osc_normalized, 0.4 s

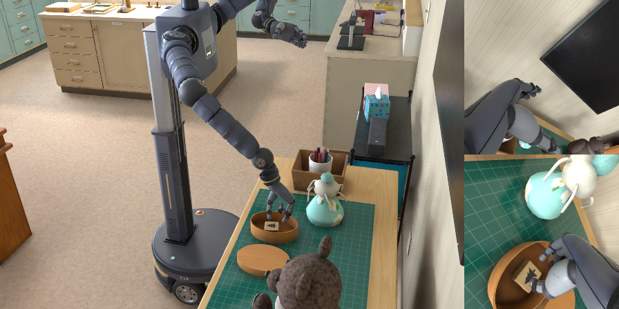R 538 -554 912, -19 -32 -93, 92 27 -28, 22, tips 15 21 124, 15 73 126, 6 44 74, -10 40 66, -21 39 59. L 473 -62 1387, 28 -95 -13, -95 -30 10, 96, tips 15 12 123, 21 -106 124, 4 -106 125, -13 -107 122, -28 -104 102. Camera 810 -1808 1909, -28 82 -50, 95 30 -4

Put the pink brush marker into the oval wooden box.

[-0.026, 0.000, 0.254, 0.061, -0.208, -0.001, 0.53, 0.000, 0.000, 0.000, 0.000, 0.000, 0.000, 0.000, 0.000, 0.000, 0.000, 0.000, 0.000, 0.000, 0.000, 0.000, 0.000, 0.000, 0.000, 0.000, 0.000, 0.000, -1.00, 0.000, 0.000, 0.000, 0.000, 0.000, 0.000, 0.000, 0.000, 0.000, 0.000, 0.000, 0.000, 0.000, 0.000, 0.000]
